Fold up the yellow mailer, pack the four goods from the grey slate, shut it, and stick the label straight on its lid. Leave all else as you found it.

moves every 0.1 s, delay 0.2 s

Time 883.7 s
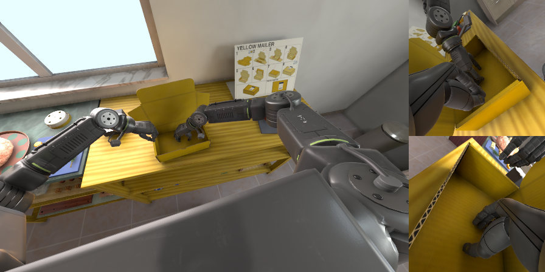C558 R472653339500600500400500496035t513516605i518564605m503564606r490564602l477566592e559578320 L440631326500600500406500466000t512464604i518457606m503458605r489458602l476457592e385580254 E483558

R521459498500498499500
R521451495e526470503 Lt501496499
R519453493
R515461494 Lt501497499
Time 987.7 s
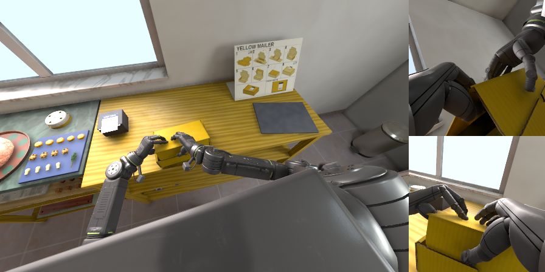C558 R468628315435575511472463589058t510505604i518575605m503576605r489580602l477578591e577613280 L455628321569548554475586456005t513477603i519459605m503460605r490462602l477461592e421621216 E483558

R501500498l500501500
Rr500487499l500501500
hold
R501501498r500487499 L500503501t498478493i497515493m502514492r500501499
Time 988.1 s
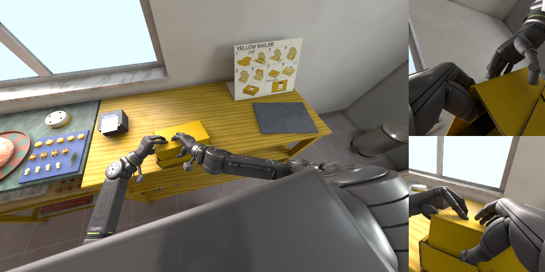C558 R468627314436576509472465589059t512503604i518575605m503576605r489577602l477577591e578612280 L455628321569548554475586456005t513477603i519459605m503460605r490462602l477461592e421621216 E483558

R501502498 L500502501t500498500i500501500m500502500r500501500
R502503498r501487499 L500501501t500501500i500499500m500499500r500499500l500499500
R502503498 L501499501t500501500i500499501m500498500r500498500l500498500
R502503497r501487500 Lt500501499i499499500m500498499r500498500l500497500
Rr500487500 L501497500t500500499i500498500m500497499r500497500l500497500
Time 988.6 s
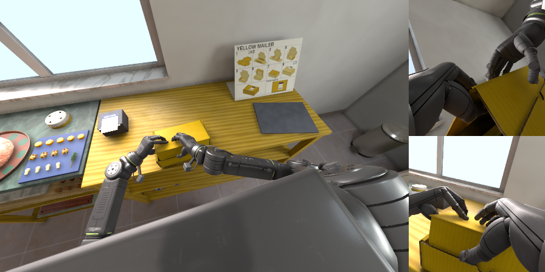C558 R469627314436576509472465589059t512503604i518575605m503576605r490577602l477578591e578612280 L455628321568550554473585454010t513480604i519456606m503458605r490461603l477460592e420621215 E483558

L497496498t500503500i500490500m500487501r500490500l499486501
Rr499487500 L489496495499498502500t500507501i500481499m500485500r500483500l499482500e488495494
R500503498498500500500 L480497493499496501500t499507501i499482498m500485500
L470498490499494501500i499490499l501493499
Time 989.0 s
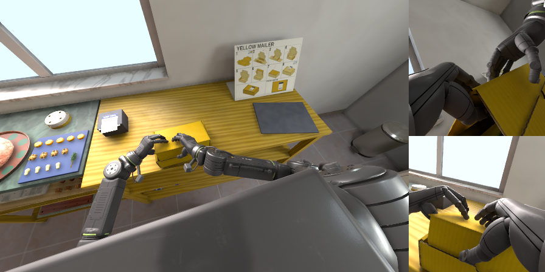C558 R469627313436576510472464589059t512503604i518575605m503576605r491574602l477578591e578612279 L455628320566553553471583452022t514486604i519451606m503451605r490455602l477452593e418620215 E483558

Rr498496500 L464498487499492500500i499498500r500493500l501494499
R501501500r498498500 L460497485500490500500t498498500
Rr498501500 L462496485500487500500t499497500l500496500
Rr499503500 L466494486500484500500t500495500i500501500
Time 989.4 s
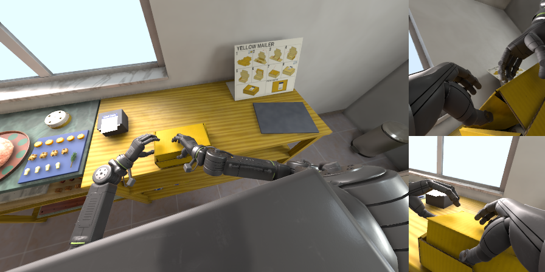C558 R469628313436576509472466590060t512503604i518575605m503576605r490567602l477578591e579612279 L445627317562554557474582450041t513492604i518438605m503439605r490441603l477439592e415618210 E483558

R501501499r499504501 L473493489500484500500t501494500
R501504498r500505501 L480493491500486500500t501494500
R501508497r500505500 L487495494500490500500t500495500e503496486
R501510497r500505500
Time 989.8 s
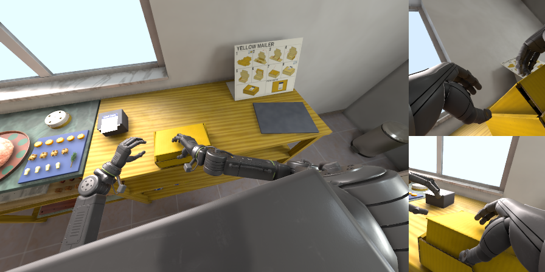C558 R469628313436576509472466590060t512503604i518575605m503576605r489571603l477578591e579613279 L432625313550554567484582446035t512486604i518439605m503439605r490439603l477437592e416616200 E483558

R501509497 Lt500498500
R501506498r500503500
hold
hold
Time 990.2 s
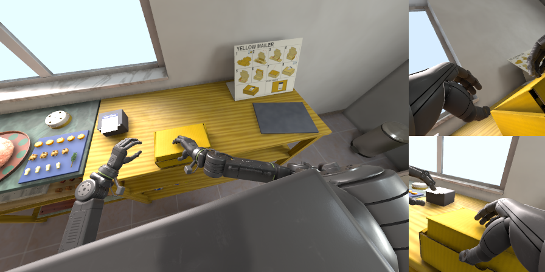C558 R469631312436576509472466590060t512503604i518575605m503576605r489576602l477578591e579613277 L430625313547554570487582445032t512483604i518439605m503439605r490439603l477437592e416616198 E483558

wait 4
L501499500
Rr499499500
hold
hold
R500504497500502500500
R500508495500503500500e497505493
R500511493500505500500r499499500e496507488
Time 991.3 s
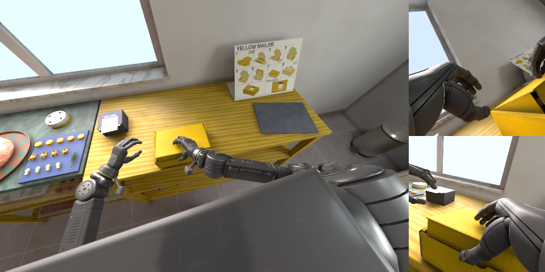C558 R469632312436576509472466590060t512503604i518575605m503576605r490577602l477578591e579613277 L431625313547554570487582445031t513483604i518439605m503439605r490439603l477437592e416616198 E483558

R500512492500505500500r499498500
R500512491500505500500r499497500
R500512492500504500500 L501500499
R500508494r500496500
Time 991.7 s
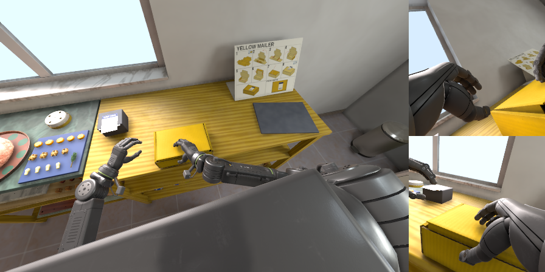C558 R469635310436576512476466591060t512503604i518575605m503576605r489578602l477578591e578615274 L431625313547554570487582445031t513483604i518439605m503439605r490439603l477437592e416616198 E483558

R500504497500502500500
R503501501503501501500r500496500
R507501504506501502500r500495500
R511500506511500503500
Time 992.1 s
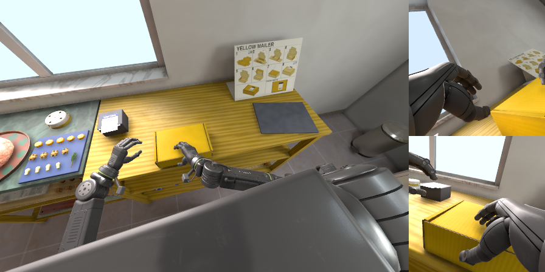C558 R469638309437576515479465591060t512503604i518575605m503576605r489578602l477578591e576617270 L431625313547554570487582445031t513483604i518439605m503439605r490439603l477437592e416616198 E483558

R514500508514500503500
R512499509513500503500r500499501
R509499510510500503500r500502501
R503499511506500502500
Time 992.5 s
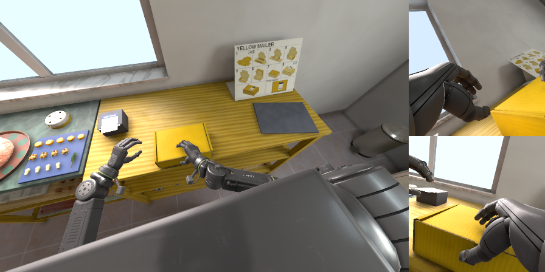C558 R473638312434571525481452586060t512503604i518575605m503576605r489573602l477578591e580616265 L431625313547554570487582445031t513483604i518439605m503439605r490439603l477437592e416616198 E483558

R500499513r500502500
R498499515
R497499515e496499513
R497499515
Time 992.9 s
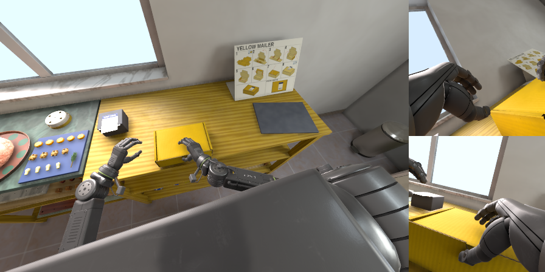C558 R473637316433569529482447583060t513502604i518575605m503576605r489575603l477578591e580616265 L431625313547554570487582445031t513483604i518439605m503439605r490439603l477437592e416616198 E483558

R497498513
R497494507499500499500
R496488500496500499500
R492480494491500498500
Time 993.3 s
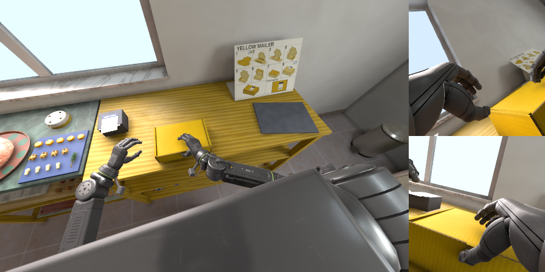C558 R472637321433569529482447583061t513502604i518575605m503576605r489576602l477578591e579616269 L431625313547554570487582445031t513483604i518439605m503439605r490439603l477437592e416616198 E483558

R488474491486500497500
R487475490485500497500
R489480491487500497500
R494487494
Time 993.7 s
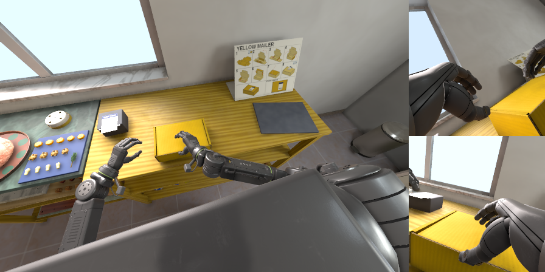C558 R469631319435573521481457588060t512503604i518575605m503576605r489576602l477578591e577615274 L431625313547554570487582445031t513483604i518439605m503439605r490439603l477437592e416616198 E483558

R498493496
hold
hold
hold
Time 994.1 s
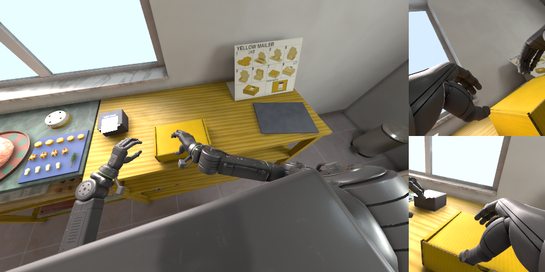C558 R467627317437576515480466592060t512503604i518575605m503576605r489576602l477578591e574615278 L431625313547554570487582445031t513483604i518439605m503439605r490439603l477437592e416616198 E483558

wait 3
R500500500
R500501500
hold
R501500499
hold
hold
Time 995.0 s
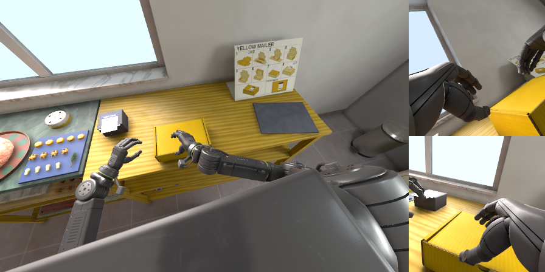C558 R467627317437576515480466592060t512503604i518575605m503576605r489576602l477578591e574615278 L431625313547554570487582445031t513483604i518439605m503439605r490439603l477437592e416616198 E483558

Li500499500
Lt500506501i500492501m501495501r500504498l500501500
Lt500516501i501482501m501486502r501519487l502513497
Lt500524499i502476499m502477501r502528470l505528483
Lt500522498m502476500r502523462l506529468
Li501488498r501510469l502518465
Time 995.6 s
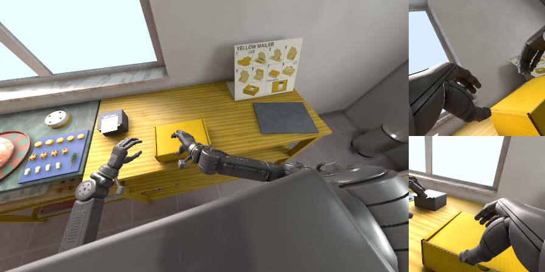C558 R467627317437576515480466592060t512503604i518575605m503576605r489576602l477578591e574615278 L431625313547554570487582445043t512488605i518431606m504434606r490445599l477439591e416616198 E483558

Li501495499
Lr500500494l500499489
Lm500499499r500500496l500499495
Lr500499496
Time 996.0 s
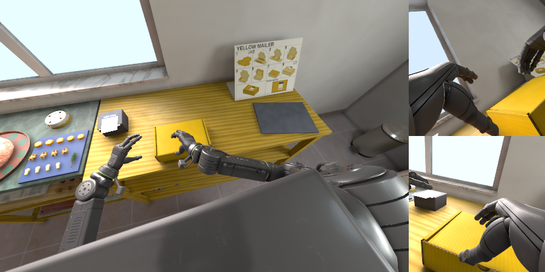C558 R467627317437576515480466592060t512503604i518575605m503576605r489576602l477578591e574615278 L431625313547554570487582445081t512510603i520411604m505411606r492467560l482468555e416616198 E483558

R502499501500498499500t500506500i500494500m500494500r500495500l500492501 L497500501500498501500t500491501i500508501m500505499r500499497
R504499504501494497500t500512500i500488500m500489500r500489500l500487501e508489516 L489502504501494502500t500489501i500512501m500511500
R508499509502489494500t500513500i500487500m500488500r500488500l500487500 L479505508502489503500t500488500i500513500m500513500
R511499514504484491500t500512500i500488500m500488500r500488500l500490500 L469509513503484503500t500488500i500511500m500513500
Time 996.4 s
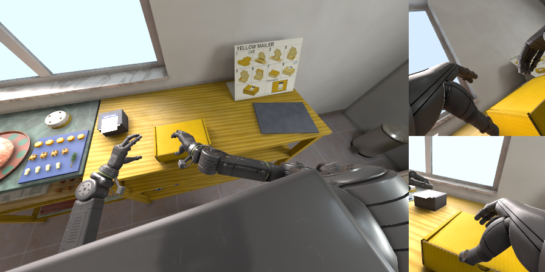C558 R467627317437576514480466592058t512504604i518575605m503575605r489575602l477576591e574615279 L430625313547554570487582445081t512509604i520413605m506411605r492466556l482467551e416616198 E483558

R514500518505481489500t500503500i500498500m500499500r500494500l500497500 L462511516503480504500t500488500i500512500m500512500
R515499519505480489500t501517496i500491498m500495498r500494500l500497500 L458512518503477504500t500487500i500513500m500512500
R515499520505479489500t500501500i500497500m500496500l500498500 L456512518503477505500t500488500i500512500m500512500
R515498519505479489500t500502500 L455513518503476505500t500497500i500502500m500502500
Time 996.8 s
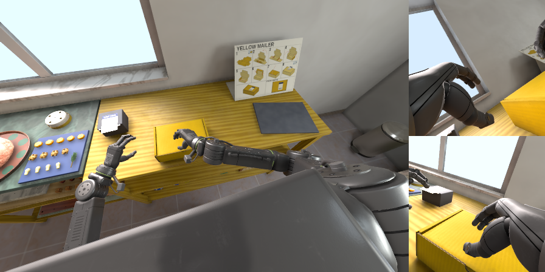C558 R470627321442581508463465586031t512517604i518561605m504561605r489561602l477562592e579607288 L421627317534553578493584446053t512493604i520429605m505427605r492466556l482467550e421618200 E483558

R515499520506479488500t501511497i500494499m500496499 L455513519503476505500t501482497i499508499m500509498r500500498l501500498
R515499519506479488500t500499501i500501500m500499500 L455513519503476505500t500499500i500502500m500503500r500501500l501500500e525510533
R515499519505479488500t501509498i500495499m500497499 L456512519503476505500t500498500i500503500m500504500r500500501
R515498519505479488500t499493502i500504501m500501501 L456512519503477505500t501493498i500505499m500504499r500500501l500501500
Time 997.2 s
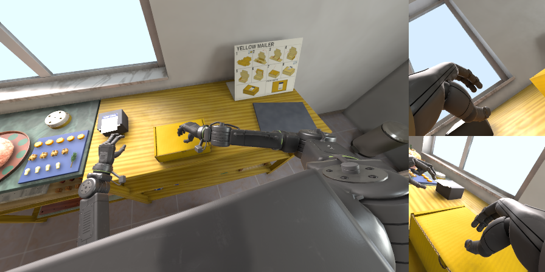C558 R475628327452588500439467572021t513523604i518556605m504557605r489558602l477560592e585594300 L405631324509551585503585448033t513483604i520438605m505436605r492466555l482467550e429623208 E483558

R515498519505479488500 L461511517502479504500t502477493i499512497m499511497r500500498l500500498
R515499519505479488500 L468510514502483504500t500498500i500501500m500501500r500500499l500500499
R514499518505479488500 L478507509501488503500t499509502i500495501m500497502r500499500l500500501
R514499518505479488500 L488503505r500500501l500500501
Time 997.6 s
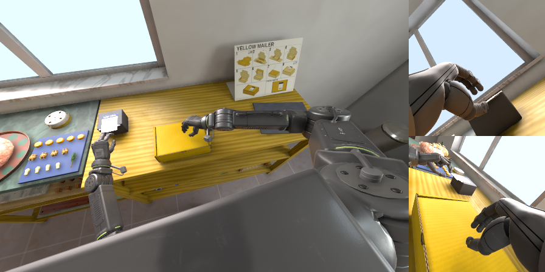C558 R480628334466594496419473552020t513524604i518556605m504557605r489558602l477560592e586578309 L390636331484548586511588453014t513471602i520446604m505444604r492466555l482468550e438625221 E483558

R514498518505479488500 L496500501500497500500r500500501l500500501
R514498518506479488500
R514498518506479488500 L500499499500499500500
R513499517505479488500
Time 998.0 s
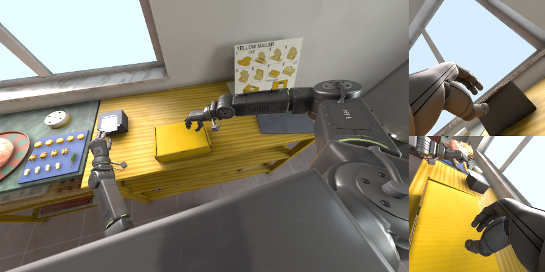C558 R486628340480598495406482530023t512522604i518558605m504557605r489558602l477560592e583563316 L384637333474547585514588455025t512479604i520441605m505441605r492466555l482467550e441625228 E483558

R512499515504480489500
R509499512504483491500e488498506
R507499508503488494500e492498504
Re495496503
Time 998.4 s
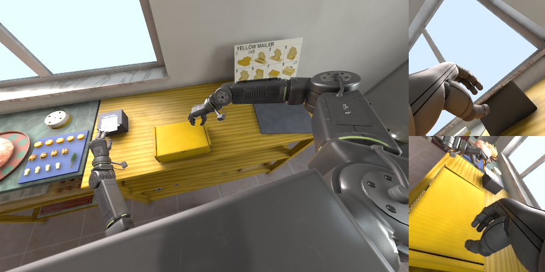C558 R491628346494600497400495506023t512522604i518558605m504557605r489558602l477560592e580561319 L384637333473547584514588455026t512480604i520441605m505441605r492466555l482467550e441625228 E483558

hold
hold
hold
hold
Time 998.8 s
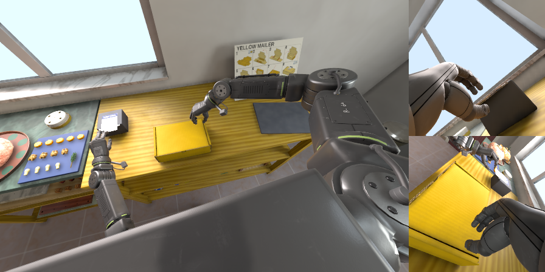C558 R493628349500600500400500495023t512522604i518558605m504557605r489558602l477560592e578559320 L384637333474547584514588455026t512480604i520441605m505441605r492466555l482467550e441625228 E483558

hold
hold
L500499498
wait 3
L497500506
L495500512
L493501518
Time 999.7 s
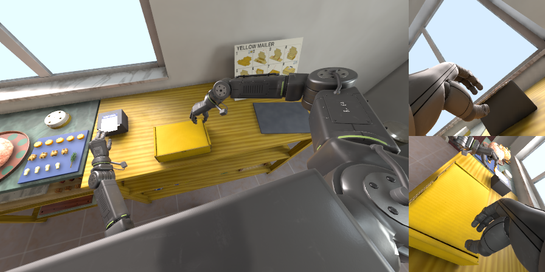C558 R493628349500600500400500495023t512522604i518558605m504557605r489558602l477560592e578559320 L384637333474547584514588455026t512480604i520441605m505441605r492466555l482467550e441625228 E483558

L493501520
L494501519
L495500517
L496499511
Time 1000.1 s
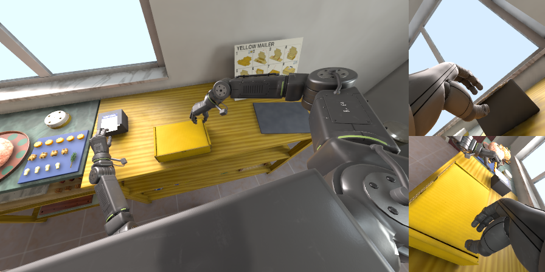C558 R493628349500600500400500495023t512522604i518558605m504557605r489558602l477560592e578559320 L382638338474547584514588455026t512480604i520441605m505441605r492466556l482467550e440624233 E483558

hold
hold
hold
Lt500498500i500502500m500503500
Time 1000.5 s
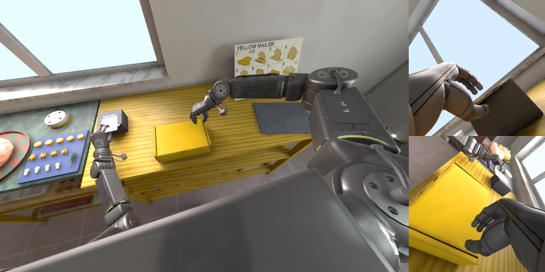C558 R493628349500600500400500495023t512522604i518558605m504557605r489558602l477560592e578559320 L380638343474547584514588455026t512480604i520441605m505441605r492466556l482467550e438623238 E483558

Lt500495500i500504500m500505500
Li500504500m500506500
Lt500496500i500504500m500506500
Lt500497500i500504500m500506500
Lt500497500i500504500m500506499
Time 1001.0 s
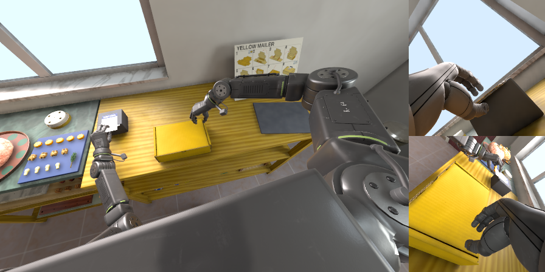C558 R493628349500600500400500495023t512522604i518558605m504557605r489558602l477560592e578559320 L380638343474547584514588455019t512477604i520444605m505445606r492466556l482467550e438623238 E483558

Lt500497500i500505500m500506499
Lt500496500i500505500m500505500
Lt500496500i500505500m500504500
Lt500496500i500505500m500504500
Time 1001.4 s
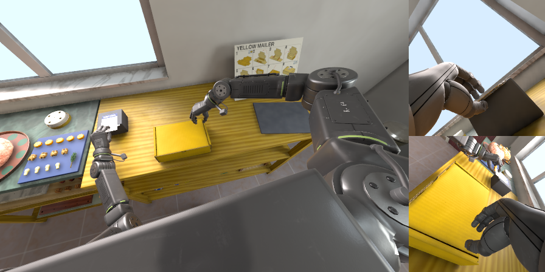C558 R493628349500600500400500495023t512522604i518558605m504557605r489558602l477560592e578559320 L380638343474547584514588455009t513473604i520450605m505453605r492466556l482467550e438623238 E483558

Lt500496500i500505500m500504500
Lt500496500i500505500m500500499
Lt500495500
Lt500497499i500502499m500503499
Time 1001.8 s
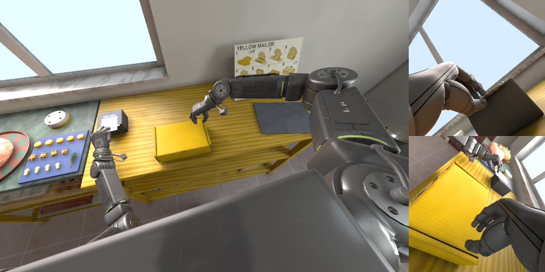C558 R493628349500600500400500495023t512522604i518558605m504557605r489558602l477560592e578559320 L380638343473547584514588455002t513470605i520455606m506456606r492466556l482467550e438623238 E483558

L500500500t501493497i499504498m499506498r500500499l500500499
Lt501488495i498506497m499508497r500500497l501500498
Lt501487495
Ll501500498
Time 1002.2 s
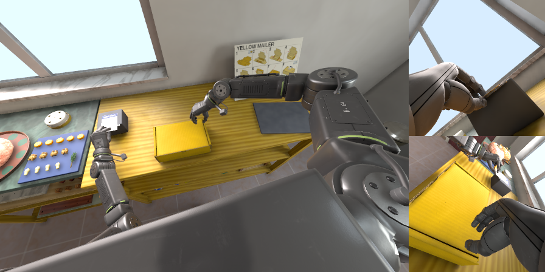C558 R493628349500600500400500495023t512522604i518558605m504557605r489558602l477560592e578559320 L380637343473547584514588455000t512469605i520456605m505456605r492466555l482467550e438623239 E483558

Lt502489496r500500498l501500498
Lr500500498
Lr500500498l500500498
Lr500500498l500500498
hold
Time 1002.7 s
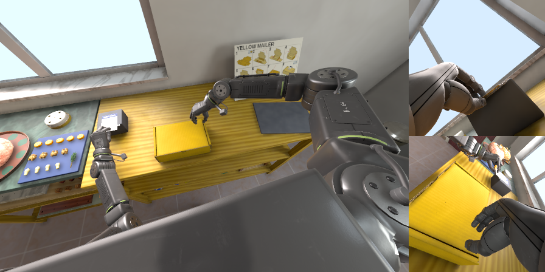C558 R493628349500600500400500495023t512522604i518558605m504557605r489558602l477560592e578559320 L380637343473546584514589456000t512468604i519457605m505456605r492467551l483467546e438623239 E483558

Lr500500498l500500498
L500500499
L500494498
L501487496
L502478492r500499499l500499499e490502480
L503470488e485503472
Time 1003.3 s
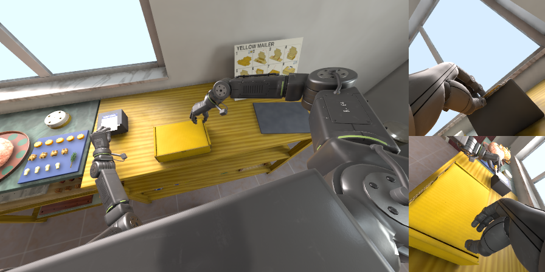C558 R493628349500600500400500495023t512522604i518558605m504557605r489558602l477560592e578559320 L380637343473547584514588455000t512467604i519457605m505457605r492467549l482467544e438623238 E483558

L505463482e479502464
L507459480t501492498i499506498m500506497r499499499l500499500e471499460
L511458479e463494455
L519460479500501500500
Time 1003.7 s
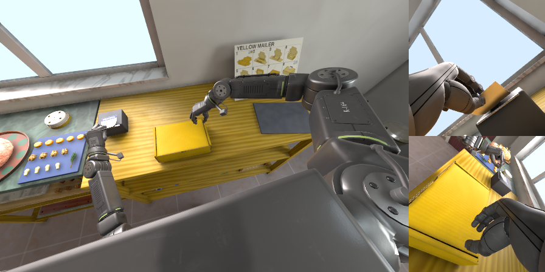C558 R493628349500600500400500495023t512522604i518558605m504557605r489558602l477560592e578559320 L381627339473547584514588455000t513466603i519457605m505457605r492466548l482466543e431624226 E483558

L535470481500502500500
L550481483501503500500
L562490486501503500500
L567494488501503500500m499507496r500499499l500499499
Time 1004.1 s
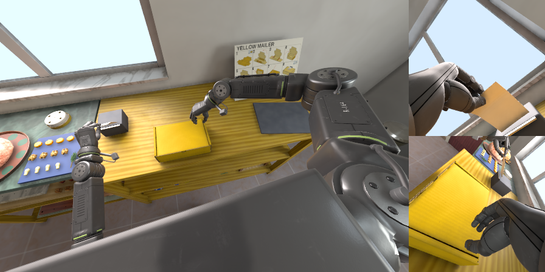C558 R493628349500600500400500495023t512522604i518558605m504557605r489558602l477560592e578559320 L389615333474548584514588454000t513466604i520457605m506458605r491465547l482466543e420620211 E483558

L569497489500503500500
L569498489500503500500
L569499489500504500500e536506490
L569498490e536505492
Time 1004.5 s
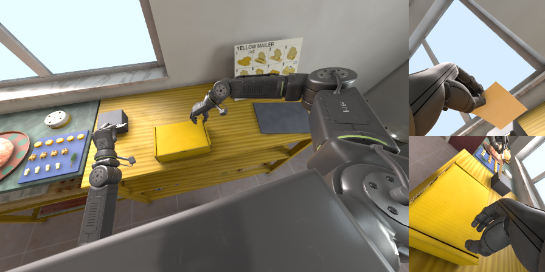C558 R493628349500600500400500495023t512522604i518558605m504557605r489558602l477560592e578559320 L408613329476547585513588455000t513466604i520457605m506458605r491465547l481465543e424621207 E483558

L569499493501503500500e525504496
L569499496501503500500e509502503
L569501500e505503511
L569502504e503504521
